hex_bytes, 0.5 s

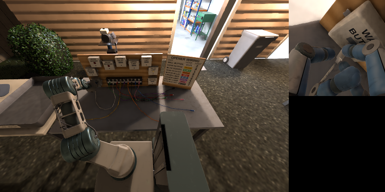R -485 659 718, -6 71 70, 100 0 9, 17, tips 0 -18 156, 26 0 158, 0 18 156, 24 0 99. Base. Head -90 48. Camera 727, 0 74 67, 100 0 0

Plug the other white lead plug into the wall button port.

800800800800800800DD18008058107E48007E580080280E800800800800800800800800
